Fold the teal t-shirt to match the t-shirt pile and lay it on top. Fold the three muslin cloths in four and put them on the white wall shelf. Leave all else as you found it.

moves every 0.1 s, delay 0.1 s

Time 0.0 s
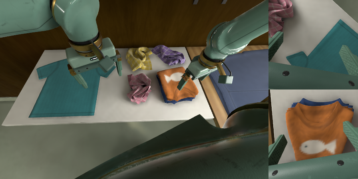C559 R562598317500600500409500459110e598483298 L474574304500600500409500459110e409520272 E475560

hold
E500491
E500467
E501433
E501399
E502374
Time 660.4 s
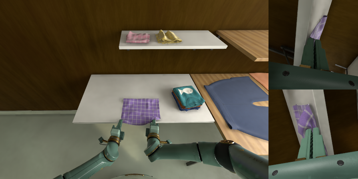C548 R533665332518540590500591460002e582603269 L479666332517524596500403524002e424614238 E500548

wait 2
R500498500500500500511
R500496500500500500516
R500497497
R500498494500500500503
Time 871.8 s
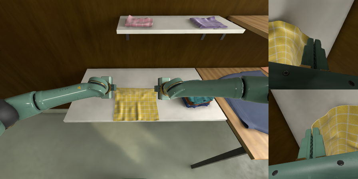C548 R534619360485572568500568427002e603551294 L469619361514572568500431573002e399570288 E500548

R500500486502500500500 L500500485502500500500
R500499486502500500500 L500499486502500500500
R500499486502500500500e504501497 L500499486502500500500
R500499488 L501499489
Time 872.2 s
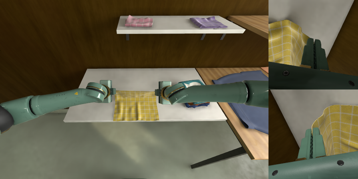C548 R534618354486570569500570429002e605553292 L469618355514570570500430571002e397571286 E500548

R500499491501500500500 L500500492501500500500
L500499496
L500500498
hold
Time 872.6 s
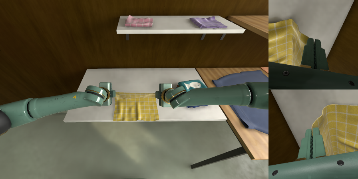C548 R534618352486570570500571429002e606553292 L469618353514570570500429570002e396572285 E500548

R500500499
hold
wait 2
R500500498502500500500 L501498496502500500500
R501500496503500500500 L502497493503500500500
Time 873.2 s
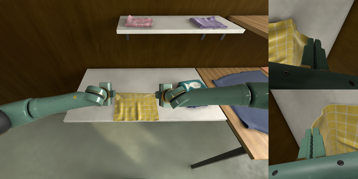C548 R534618352486570570500571429002e606553291 L470618353514570570499429570002e396572285 E500548

R502500494505501499500 L502498489505501501500
R503501492506501499500 L502499487506501501500
R501503489507500500500 L502500486507500500500
R501504488507500500500 L501502486507500500500
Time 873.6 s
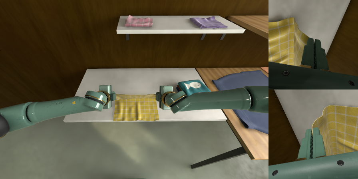C548 R535619349487565575500576435002e607557289 L470618349514565575501424565002e395575282 E500548

R500505486507500500500 L501504486507500500500
R500506486507500500500 L500506486506500500500
R500506486506500500500 L500507486506500500500e498508492
R500507486506500500500 L500508487507500500500
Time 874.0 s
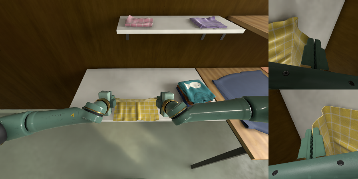C548 R535621344486557581500582442002e608563286 L471620343514558581500419558002e394579278 E500548

R500507487506500500500 L500508488507500500500
R500508488507500500500e499512495 L500508488506500500500
R500509489507500500500 L500508489506500500500
R500509489506500500500 L501509489506500500500
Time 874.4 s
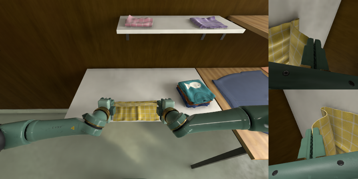C548 R535625339486550586500586450002e608568284 L470623338514550585500414551002e394583274 E500548

R500510489506500500500 L501511489506500500500
R500510490506500500500 L500510490506500500500
R500508492505500500500 L500509492505501500500
R500506495504500500500 L500507494504501500500
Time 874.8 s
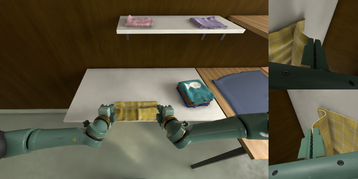C548 R535629335486543590500590457002e607574281 L471627334514543589500410543002e394587270 E500548

L500503497
hold
L500500499
hold
hold
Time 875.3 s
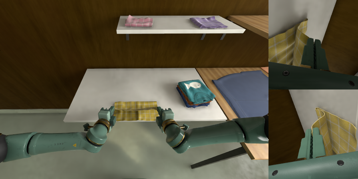C548 R535630334486540591500591459002e607575281 L471629333515540590500409541002e394587269 E500548

hold
R500502498501500500500 L500501499501500500500
R500504497502500500500 L500504497503499500500
R500506495504500500500 L499507495505499501500
R500508495505500500500 L499508494505500501500
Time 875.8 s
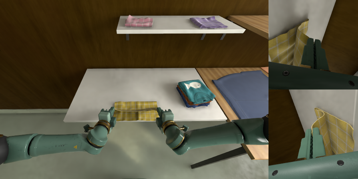C548 R535631333486538592500592462002e606577280 L470631332513537592500407538002e395589268 E500548

R500509494506500500500 L500509493505500500500
R500508494506500500500 L500508494506500499500
R500508494506500500500 L500508494506500500500
R499507494505500500500 L500508494506500500500
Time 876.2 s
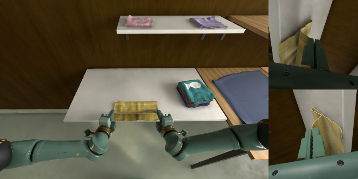C548 R535635331486530594500595470002e605581277 L470634330513530594500405530002e396592265 E500548

R500506494505500500500 L500508493506500500500
R500506495505500500500 L500507493505500500500
R500506495505500500500 L500506494504500500500
R500506494504500500500e495506499 L501506494504500500500
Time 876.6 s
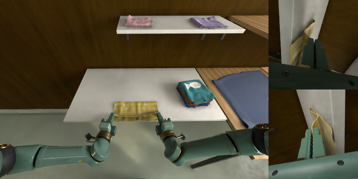C548 R535638329486523596500597476002e603585275 L470637327513523596500403523002e398595263 E500548

R500506495504500500500 L500507495504500500500
R500505495504500500500 L500507495504500500500
R500504495504500500500 L500505495504500500500
R500503495504500500500 L500503494504500500500e503502499
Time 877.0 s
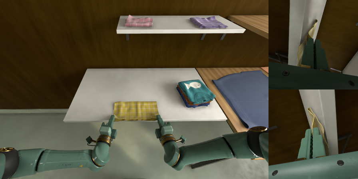C548 R535640326486518597500598482002e601588274 L470640325513518598500402518002e400597261 E500548

R500502495 L500503494
R500501495502500500500 L500502495502500500500
R500500495 L500502495
R500501494 L500501494
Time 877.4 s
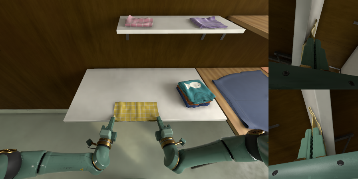C548 R535641325486515598500599485002e600589273 L470641323513515598500401515002e400598260 E500548

R500501494 L500500494501500500500
R500500494501500500500 L500500495
R500499495 L500500496
L500500497
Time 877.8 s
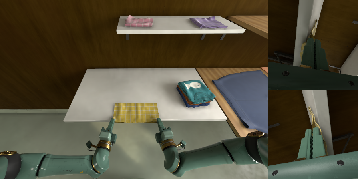C548 R535641322486514598500599486002e601590271 L470642321513514598500401514002e400599259 E500548

R500500498
R500500499
hold
hold
R500500499 L500500499
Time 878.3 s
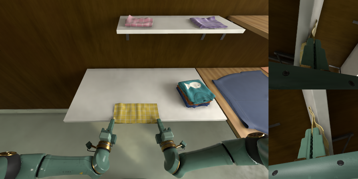C548 R535641322486514598500599486002e601591271 L470642321513514598500401514002e400599259 E500548

R500500498 L500500498
R500500497 L500500497
L500500497
hold
R500500499
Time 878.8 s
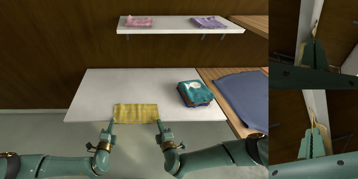C548 R535641321486514598500599486002e601591271 L470642320513514598500401514002e400599258 E500548

hold
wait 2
R500498499500500500510
R500496499
R500496500
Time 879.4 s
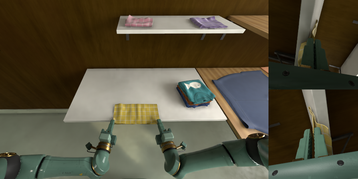C548 R535641321486514598500599486012e601591271 L470642320513514598500401514002e400599258 E500548

R500498499
R501499495
R502498490
R502498485
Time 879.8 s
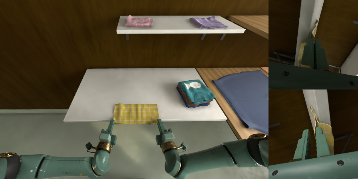C548 R535640319486514598500599485012e602591270 L470642320513514598500401514002e400599258 E500548

R502499482501500500503
R502499487
hold
hold
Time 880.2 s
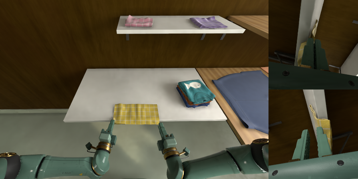C548 R536640314486514598500599486015e603592267 L470642320513514598500401514002e400599259 E500548

hold
hold
hold
hold
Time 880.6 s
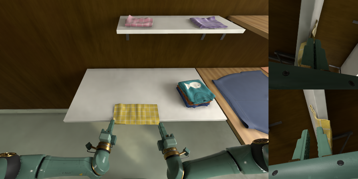C548 R536640314486514598500599486015e603592267 L470642320513514598500401514002e400599258 E500548

R498496499498498497500e502494507
R497491498496496494507
R496484498494493490500
R494481497493492488506
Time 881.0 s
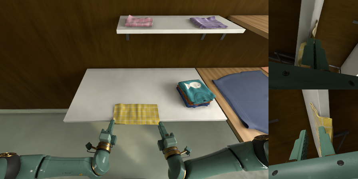C548 R535637313482520596509598482022e605587270 L470642320513514598500401514002e400599258 E500548

R492481498493491487500
R491483499493490486500
R490488500493490486500e502478519
R488492501493491487503e497480520
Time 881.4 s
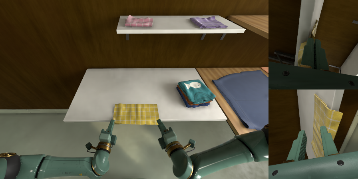C548 R531630313475534591531592474028e608578277 L470642320513514598500401514002e400599258 E500548

R486494503493491487500
R484495505492490486500
R483496508492490486500
R481497510493491487500
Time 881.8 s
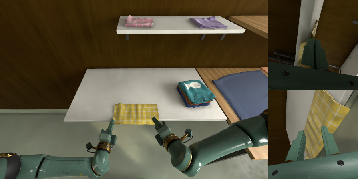C548 R525628315471549582552580471031e605571285 L470642320513514598500401514002e400599258 E500548

R479497512493491487500
R477497513493491486503
R476496514492490486500e472474527
R475497515492490486500e470472526
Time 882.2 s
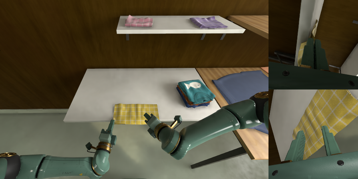C548 R515627320472562573570565471034e595563295 L470642320513514598500401514002e400599258 E500548

R475497516493491486500e468472523
R474497516493491487500e466473520
R474498516492491487500
R475498517492491486500
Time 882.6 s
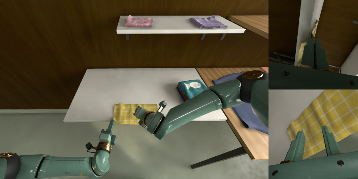C548 R505626327476575562585547476034e581551304 L470642319513514598500401514002e400599258 E500548

R475498516493490486500
R476498515493490486503
R476499514493491487500
R477499513493492487500
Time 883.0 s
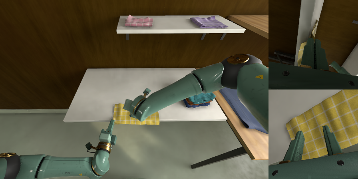C548 R495626334485584552595527484037e565543307 L470642320513514598500401514002e400599258 E500548

R478502512494493489500
R478505512495494492500
R479510511496494493500
R479513511496495493500
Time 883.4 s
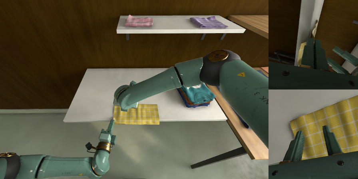C548 R485628339493590543599512492037e552543307 L470642320513514598500401514002e400599258 E500548

R479516510496495493500
R479516510497495493500
R483514508498495494500
R488510506498497496500
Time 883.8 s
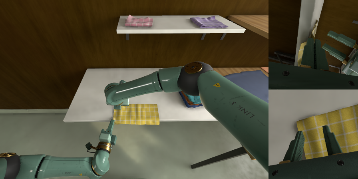C548 R477635343499592538600502498037e539550303 L470642319513514598500401514002e400599258 E500548

R494506503499498498500
hold
hold
hold
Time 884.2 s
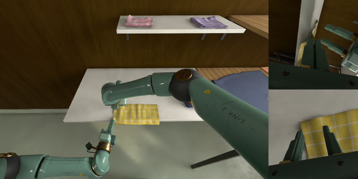C548 R475636343500593537600500500037e537552302 L470642320513514598500401514002e400599258 E500548

R501502502
R501505505
R500508506501501500500
R500509507
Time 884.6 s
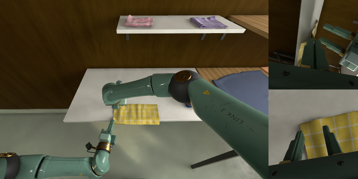C548 R475638345500593537600500500037e536554302 L470642320513514598500401514002e400599258 E500548

R500510504e497514495
R500509502e499514496
R500507501e500511497
R500504500e500508498
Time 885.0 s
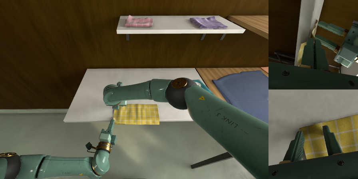C548 R475642347500593538600500499037e535560300 L470642320513514598500401514002e400599258 E500548

R500501500500500500497e501505499
hold
R500500500
hold
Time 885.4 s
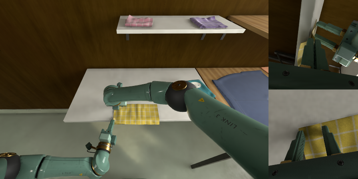C548 R475643347500593537600500499034e535561300 L470642320513514598500401514002e400599258 E500548

hold
hold
R500500500501500500503
R500501500
R500502501
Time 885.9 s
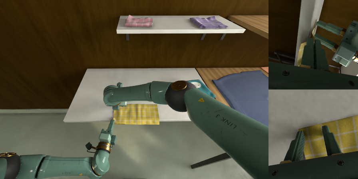C548 R475643347500592538600500499037e535561299 L470642320513514598500401514002e400599258 E500548

R500502501500500500497
R500503501
hold
hold
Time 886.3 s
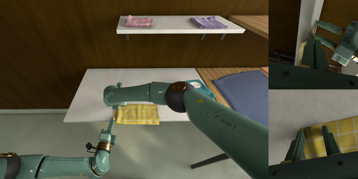C548 R475643347500592538600500499034e535561299 L470642320513514598500401514002e400599259 E500548

hold
hold
R501503500500500499503
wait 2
R501503500499500500497
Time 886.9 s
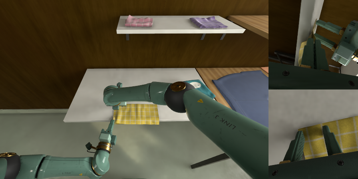C548 R475643347500592538600500499036e535561299 L470642320513514598500401514002e400599259 E500548

hold
hold
hold
R501503500500500499497
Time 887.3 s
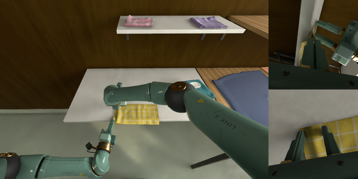C548 R475643347500593538600501499034e535562299 L470642320513514598500401514002e400599259 E500548

hold
R501503500500500499496
hold
R502503500500500499496
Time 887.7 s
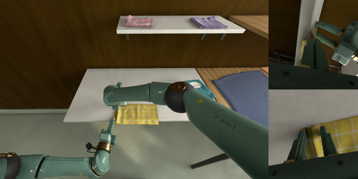C548 R475643347500593538600500499027e535562299 L470642320513514598500401514002e400599259 E500548

hold
R502503500500500500495
hold
R501503500500500499496
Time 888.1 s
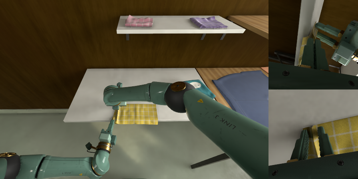C548 R475643348500592538600501499019e535561299 L470642320513514598500401514002e400599259 E500548

hold
R501503500500500499496
hold
hold
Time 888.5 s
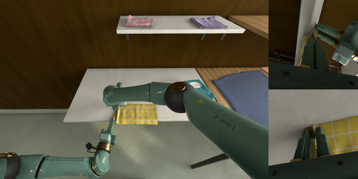C548 R475643348500592538600500499012e534562299 L470642320513514598500401514002e400599259 E500548

hold
R502504500
R502505500499500500494
R502505500499500500494
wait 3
R502505500500500499490
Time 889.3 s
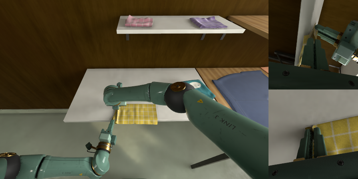C548 R475643348500593538600500499005e535562299 L470642320513514598500401514002e400599259 E500548

hold
hold
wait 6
R501503500 L500499500500500500510
R501502499 L500498500501501500512
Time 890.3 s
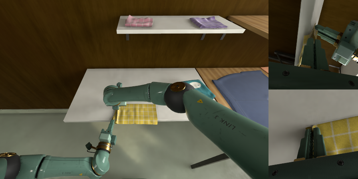C548 R475643348500592538600500500004e534562299 L470642320513514598500401514002e400599259 E500548

R501501499 L500498497503501500500
L499498494504501500503
L499499490505502500500
L499500488506502500505
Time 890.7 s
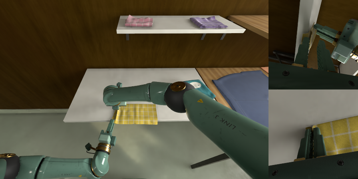C548 R475643347501592538600499500004e535561299 L470641318514510598500401510017e400599257 E500548

L500502488506502500500
L500503489506502500505
L500505490507502500500
L500507491507502500509
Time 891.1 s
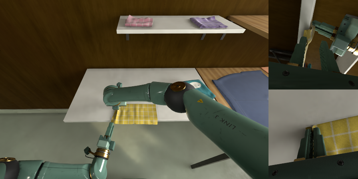C548 R475643347501592538600499499004e535561299 L470642313517501598500400501027e401601254 E500548

L501508494506502500500
L501507497506502500506
L500506499506502500500
L500505500504502500500
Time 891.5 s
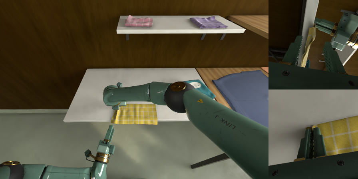C548 R475643347501592538600499499004e535561299 L470645311520492598500400492042e404603253 E500548

L500503501
hold
hold
hold
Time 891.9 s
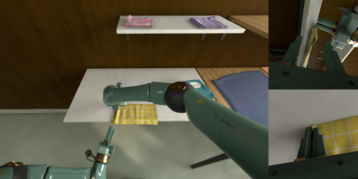C548 R475643347501592538600499499004e535561299 L470646311521490597500401490042e405604253 E500548

R501501499 L500499503499500500500
R501500499 L499499507498500500497
L498498511496499500500
R500499499 L498498513495499500500e496493511
R500498498 L498498514
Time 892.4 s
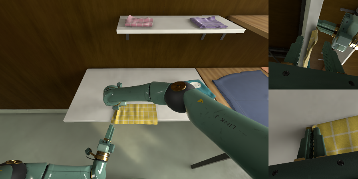C548 R475643347501592538600499499004e535561299 L469646315521494598500400493039e403602256 E500548

R500498498 L499498512498500501493
R500499498 L499498509
R500499497 L499497505499500500490
R501499497 L499494503
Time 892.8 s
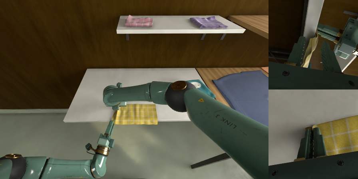C548 R475643346501593538600499499004e535561300 L469645319521496598501400496022e403600258 E500548

R501499497 L500493501
R500500497
R500500497
hold
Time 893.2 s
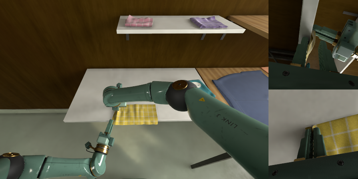C548 R475643345501592538600499500004e536561300 L469643320521497598500400497022e402600258 E500548

hold
hold
L501502499500500500489
L501503499500500500478
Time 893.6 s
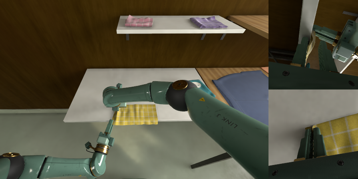C548 R475643345501593538600499500004e536561300 L469644320521497598500400497011e402600258 E500548

L500503500
L500503500
hold
hold
